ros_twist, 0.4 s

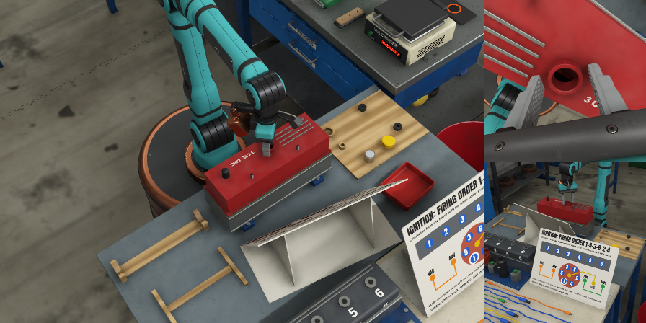R 499 -66 198, 0 0 -100, 67 -75 0, 51. Camera 1324 -681 1553, -49 31 -81, 61 79 -7

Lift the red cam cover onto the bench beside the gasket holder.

twist: {linear: {x: 0.000, y: 0.000, z: -0.007}, angular: {x: 0.00, y: 0.00, z: 0.00}}
gripper: {position: 0.051}
